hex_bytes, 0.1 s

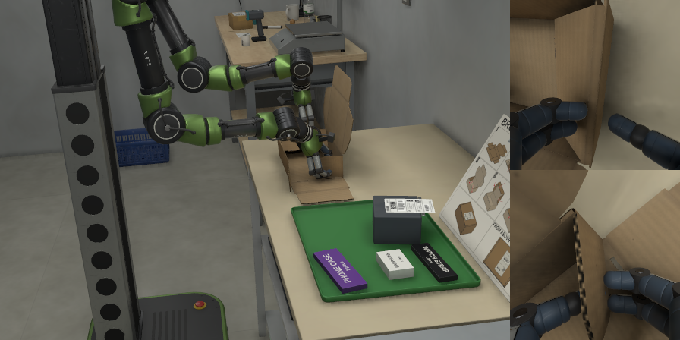R 184 759 1817, 46 89 1, -41 23 -88, 0, tips 0 0 127, 12 16 129, -12 18 127. L 131 699 2027, 8 96 -26, -9 27 96, 23, tips 0 21 130, 12 -15 127, -12 -24 134. Base. Camera 1589, -2 38 93, 100 5 0

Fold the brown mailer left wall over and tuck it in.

8057FA80F800800800FFF8008008008008008008008008008047E78507C57D8811BCF8008008008007E280580083B7E0800800800
